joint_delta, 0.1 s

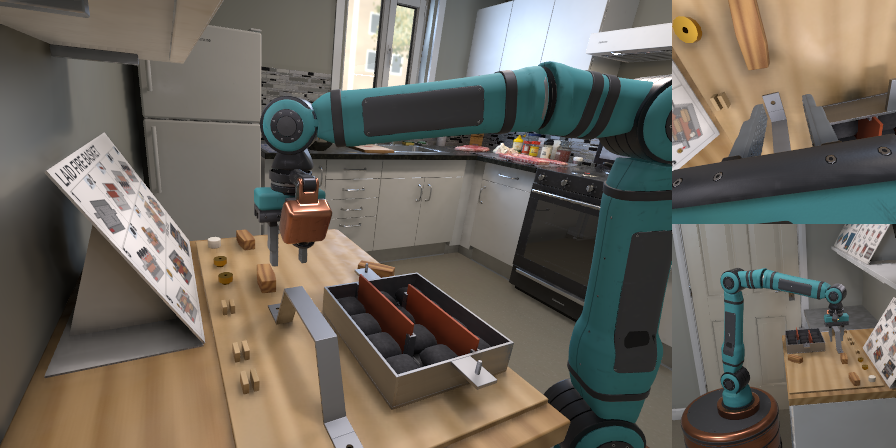R joints 14 3 97 1 81 -116, 663 -149 97, -1 1 -100, -98 -20 0, 41. Camera 716 420 355, -22 -92 -32, -98 20 7

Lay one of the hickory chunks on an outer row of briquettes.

R541548474495475461500
